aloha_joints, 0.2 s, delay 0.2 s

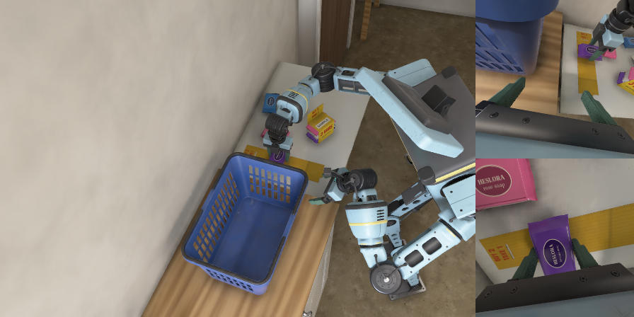R joints 101 44 -77 90 -101 92 -12, 554 -266 41, 1 0 -100, -84 54 -1, 63. L joints 88 22 -59 129 45 -94 48, 459 -2 168, 53 -42 -73, -62 -79 0, 110. Torso joints 412. Base. Camera 730 810 1566, 0 -59 -81, -98 16 -12
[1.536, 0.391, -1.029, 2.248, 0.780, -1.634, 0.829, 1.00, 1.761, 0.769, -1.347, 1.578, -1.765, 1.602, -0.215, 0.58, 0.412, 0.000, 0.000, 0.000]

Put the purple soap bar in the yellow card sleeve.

[1.536, 0.391, -1.029, 2.248, 0.780, -1.633, 0.829, 1.00, 1.749, 0.768, -1.351, 1.578, -1.773, 1.591, -0.211, 0.48, 0.412, 0.000, 0.000, 0.000]
